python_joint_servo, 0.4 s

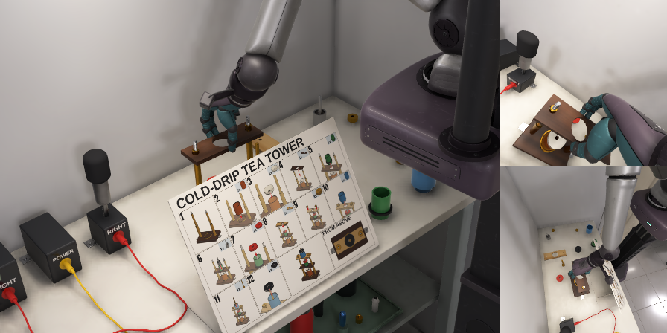R joints 1 62 28 111 48 -43 -40, 515 151 234, 1 0 -100, 99 -11 1, 51, tips 15 12 124, 23 79 125, 7 79 125, -10 43 56, -22 42 51. Torso joints 936. Base. Camera -546 1045 1170, 60 -55 -59, -70 -71 -5
arm.servo_j([0.019, 1.086, 0.488, 1.934, 0.841, -0.749, -0.701])
arm.gripper.move(0.051)
arm.move_thumb(0.015, 0.012, 0.124)
arm.move_index(0.023, 0.079, 0.125)
arm.move_middle(0.007, 0.079, 0.125)
arm.move_ring(-0.010, 0.043, 0.056)
arm.move_little(-0.022, 0.042, 0.051)
torso.move(0.936)
base.move(0.000, 0.000, 0.000)

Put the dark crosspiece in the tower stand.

arm.servo_j([0.002, 1.264, 0.452, 1.840, 0.712, -0.797, -0.619])
arm.gripper.move(0.037)
arm.move_thumb(0.020, 0.056, 0.111)
arm.move_index(0.021, 0.055, 0.120)
arm.move_middle(0.005, 0.057, 0.119)
arm.move_little(-0.021, 0.041, 0.051)
